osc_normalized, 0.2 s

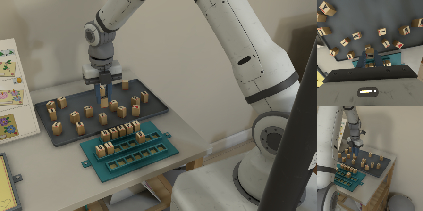R 558 238 97, 0 0 -100, -4 -100 0, 23. Base. Camera -284 480 670, 73 -38 -57, -43 -90 5

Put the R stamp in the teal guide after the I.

[-0.235, 0.015, -0.001, -0.002, 0.009, 0.528, 0.75, 0.000, 0.000, 0.000]
